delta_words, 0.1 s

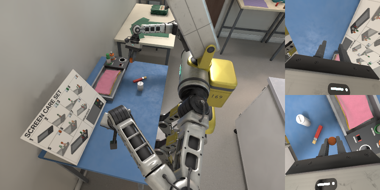R -78 709 926, -20 88 -43, -90 1 43, 24. L -126 630 322, -24 93 26, -93 -30 21, 40. Base. Camera 839, 0 77 64, 100 0 0

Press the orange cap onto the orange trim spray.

R left 33 away 27 tipaway 1 cw 13 tipleft 1 close 24 L right 0 B500500500
